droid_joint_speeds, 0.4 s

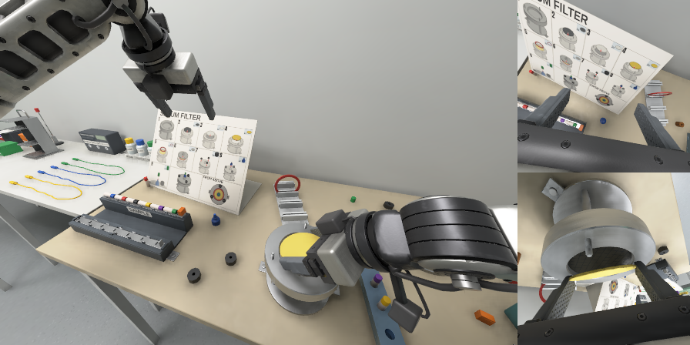R joints 95 39 -93 135 -114 55 -136, 348 14 111, 31 57 -76, -88 48 0, 89. L joints 119 62 -80 108 -95 101 -127, 461 312 315, 56 12 -82, 18 -98 -2, 97. Torso joints 309. Base. Head 19 32. Camera 125 29 404, 81 27 -52, 32 -95 0

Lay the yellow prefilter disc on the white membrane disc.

[-0.01, 0.01, 0.00, 0.01, -0.04, 0.00, 0.02, 0.06, 0.00, 0.00, 0.00, 0.00, 0.00, 0.00, 0.00, 0.12, 0.000, 0.000, 0.000, 0.000, 0.00, 0.00]
